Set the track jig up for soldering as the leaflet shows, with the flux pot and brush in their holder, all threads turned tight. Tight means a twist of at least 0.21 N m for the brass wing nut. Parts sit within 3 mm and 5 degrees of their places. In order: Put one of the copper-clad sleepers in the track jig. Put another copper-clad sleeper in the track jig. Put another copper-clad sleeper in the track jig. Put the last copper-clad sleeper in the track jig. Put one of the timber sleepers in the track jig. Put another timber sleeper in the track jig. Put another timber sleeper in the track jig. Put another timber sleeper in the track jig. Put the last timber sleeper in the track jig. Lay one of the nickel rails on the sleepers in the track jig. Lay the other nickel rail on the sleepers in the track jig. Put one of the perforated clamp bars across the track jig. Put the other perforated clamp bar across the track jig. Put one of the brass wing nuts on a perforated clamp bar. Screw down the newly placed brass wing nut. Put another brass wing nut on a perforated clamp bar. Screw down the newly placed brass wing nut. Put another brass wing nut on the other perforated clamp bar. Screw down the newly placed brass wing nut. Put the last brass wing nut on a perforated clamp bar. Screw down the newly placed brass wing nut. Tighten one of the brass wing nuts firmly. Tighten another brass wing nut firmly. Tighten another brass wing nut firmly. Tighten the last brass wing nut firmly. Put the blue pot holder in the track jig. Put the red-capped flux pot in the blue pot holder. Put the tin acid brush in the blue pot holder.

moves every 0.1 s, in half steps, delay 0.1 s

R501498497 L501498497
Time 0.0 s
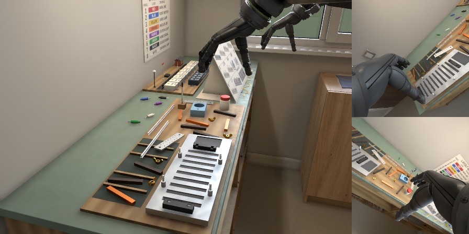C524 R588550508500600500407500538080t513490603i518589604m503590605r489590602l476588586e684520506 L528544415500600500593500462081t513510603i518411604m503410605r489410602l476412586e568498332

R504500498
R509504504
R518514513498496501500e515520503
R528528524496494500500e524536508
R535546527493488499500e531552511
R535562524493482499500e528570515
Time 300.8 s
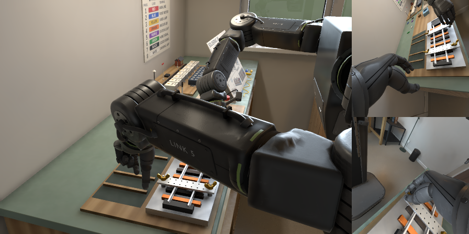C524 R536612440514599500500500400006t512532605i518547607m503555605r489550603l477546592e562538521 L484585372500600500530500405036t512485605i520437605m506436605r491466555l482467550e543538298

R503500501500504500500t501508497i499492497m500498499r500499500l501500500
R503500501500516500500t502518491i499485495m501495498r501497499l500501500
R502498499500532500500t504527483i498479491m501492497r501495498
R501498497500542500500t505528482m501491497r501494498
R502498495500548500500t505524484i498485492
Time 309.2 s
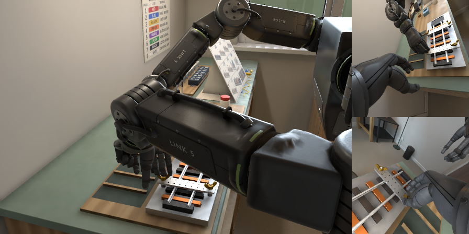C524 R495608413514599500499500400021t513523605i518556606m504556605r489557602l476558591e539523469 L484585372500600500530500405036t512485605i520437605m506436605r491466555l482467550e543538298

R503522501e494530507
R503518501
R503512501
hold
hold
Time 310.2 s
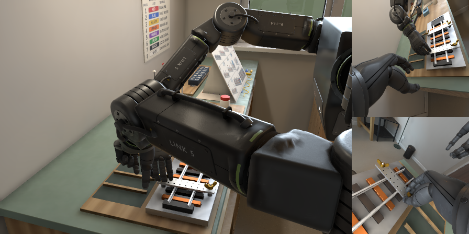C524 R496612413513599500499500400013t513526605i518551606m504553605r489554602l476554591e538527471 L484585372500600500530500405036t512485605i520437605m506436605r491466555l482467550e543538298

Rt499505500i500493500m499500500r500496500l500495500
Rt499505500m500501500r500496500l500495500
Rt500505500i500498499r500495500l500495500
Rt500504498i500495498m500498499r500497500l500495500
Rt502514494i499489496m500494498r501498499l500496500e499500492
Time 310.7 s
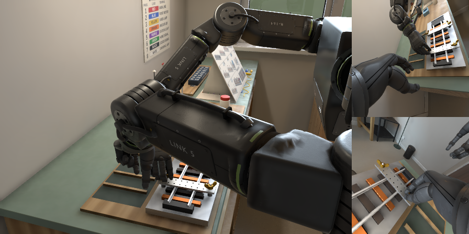C524 R496612413513599500499500400002t512534605i518545606m504552606r489548602l476546592e538527471 L484584372500600500530500405036t512485605i520437605m506436605r491466555l482467550e543538298

Rt503522489i498484494m500491497r501496498e500494485
R503498501500504500500t504526486i498484493m500490496r501495498e501486478
R502496499500518500500t504527484m501489495e504476485
R502496499500534500500t505526484i498486492m501488494r501495498
R502496499500544500500r501495498
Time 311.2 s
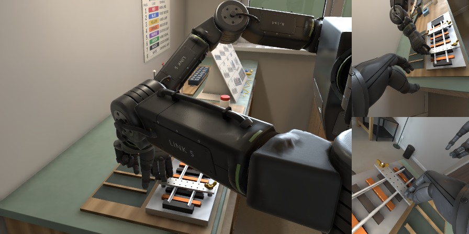C524 R496612413513599500498500400000t512539602i518537604m503551605r489547602l476542592e538525469 L484585372500600500530500405036t512485605i520437605m506436605r491466555l482467550e543538299

R502496499498548501500t507525485m500489495l500499500
R502496499498548501500t507527483
R502496499500548500500r501495498
R499496498500550500500m500490495
R499496498500550500500
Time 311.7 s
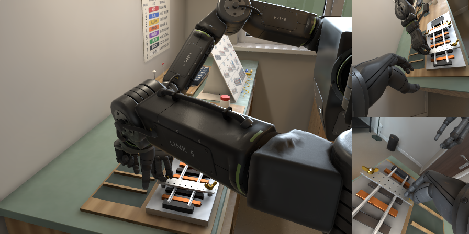C524 R496612412512599496468500405000t510540602i517536603m504550605r489547602l476541592e540519471 L484584372500600500530500405036t512485605i520437605m506436605r491466555l482467550e543538299

R499496498500550500500
R499498498500550500500
R497498499500550500500
R497498499500550500500
R496496500498550501500
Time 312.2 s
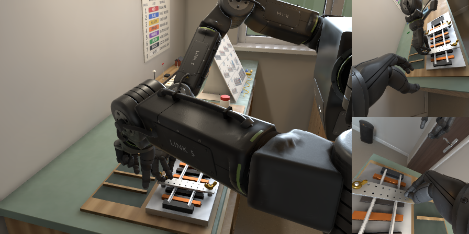C524 R496612411510599491435500424000t510540602i517536603m504550605r489548603l476541592e541515470 L484584372500600500530500405036t512485605i520437605m506436605r491466555l482467550e543538299

R496496500499550503500e503490486
R495496498501550502500m500489495r502494498e500496491
R496498500500548500500
R497498499500548500500
R497498499500550500500i499488493e494518502
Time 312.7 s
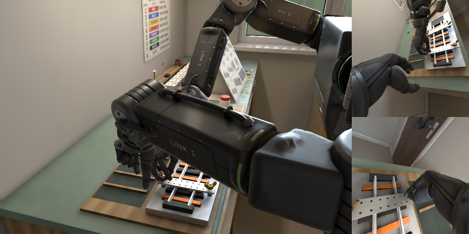C524 R495612410506599488413499451000t509539603i517535603m504550605r489550603l476541592e541514468 L484584372500600500530500405036t512485605i520437605m506436605r491466555l482467550e543538299

R495498498500550500500e494522507
R495498498500550500500r501492497e493528509
R496498500500550500500e491536508
R496498500500550500500e491540508
R496498500500550500500e491540504
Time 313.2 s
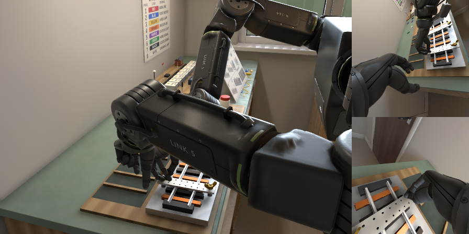C524 R495612409502599487402499480000t508538603i517533602m505550605r489552604l476541592e540518470 L484584372500600500530500405036t512485605i520437605m506436605r491466555l482467550e543538299

R496498500500546500500e491542500
hold
hold
hold
R497498503498504501500
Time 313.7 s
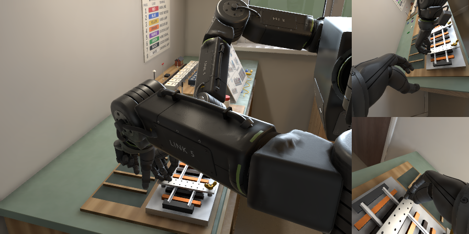C524 R494612408499599487400500509000t506538602i516529599m505549605r488555604l476541592e538524470 L484584372500600500530500405036t512485605i520437605m506436605r491466555l482467550e543538299

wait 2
R501500502500500500500
Rt512529483i499495497m499491496r502488495
hold
R501498502
Rt513529483r501489496
Rt507516493i500497498m500495498r501494498
Rt500499500i500499500m500499500r500499500
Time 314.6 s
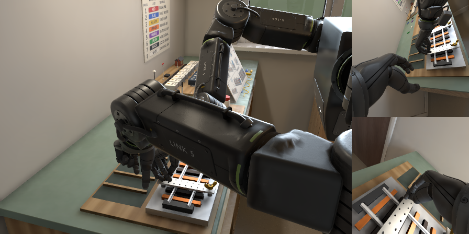C524 R494612408499599487400500509000t506538602i516529600m504550605r488556604l476541592e538525471 L484585372500600500530500405036t512485605i520437605m506436605r491466555l482467550e543538299

Ri500501501m500501500r500501500l500501500
Rt500499500m500502500r500501500l500502500
Rt501499500i500502501m500503500r500502500l500503500
Rt501498500m500504500r500503500l500504500
Rt504491501i501516504m499509500r501507499l499512500
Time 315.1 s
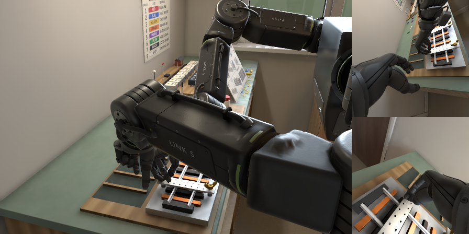C524 R494612408499599487400500509000t505535603i516531601m505552606r488558604l476543592e538525471 L484585372500600500530500405036t512485605i520437605m506436605r491466555l482467550e543538299

Rt506489502i501521504m499511499r501505499l500511500
Ri501518503m499509499r501501499l500510500
Rt504495501i501515502m499501500r500497499l501506500
Ri500507501m500496500r500495499
Rm500494500r500495500
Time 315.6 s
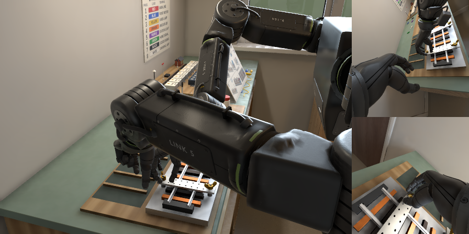C524 R494612408498599487400500510020t511524605i517552605m503563605r489562603l476557592e538525471 L484584372500600500530500405036t512485605i520437605m506436605r491466555l482467550e543538299

Rt501499500i500501500m500495500r500496500
hold
hold
R501478502500502500500e501500513
R502458504501498502500t500499500i500501500m500501500l500501500e503498527
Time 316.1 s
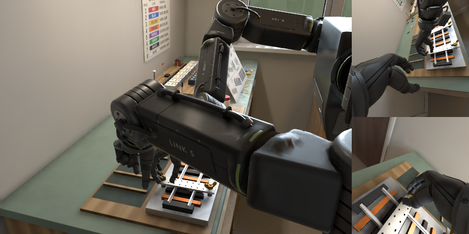C524 R494612408498599486400500510020t512523605i518556605m503556605r489557602l477558592e538525471 L484585372500600500530500405036t512485605i520437605m506436605r491466555l482467550e543538299

R512440502501482502500e506494545
R522436501503460503500r500501500e510500563
R534448498505440502500e512502569
R540464498506426504500e514494557
R546482495505418502500e514498553
